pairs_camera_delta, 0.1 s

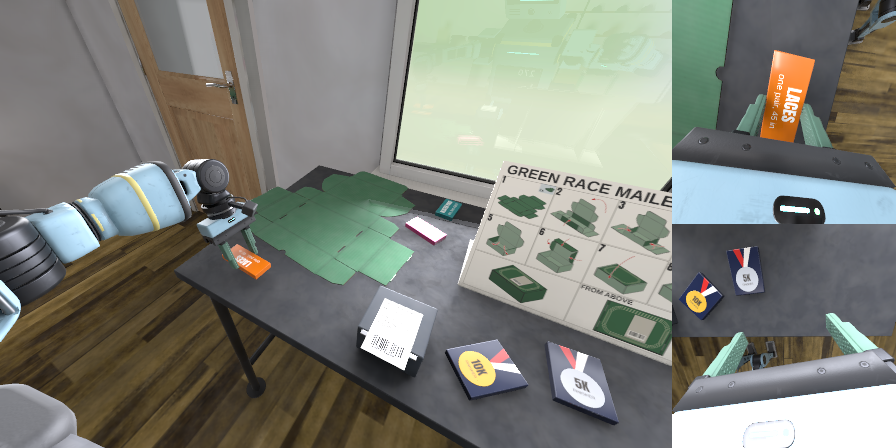R 470 211 233, 8 61 79, 95 19 -25, 110. L -225 79 657, 21 85 47, -58 50 -64, 48. Base. Head 18 38. Camera 521, 0 -79 -62

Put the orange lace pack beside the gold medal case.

R: position x=+0 y=+0 z=+0 rotation rx=+0.1 ry=+0.2 rz=+0.0 | L: position x=+33 y=-1 z=-20 rotation rx=+0.0 ry=-2.4 rz=-1.8 grip=-10
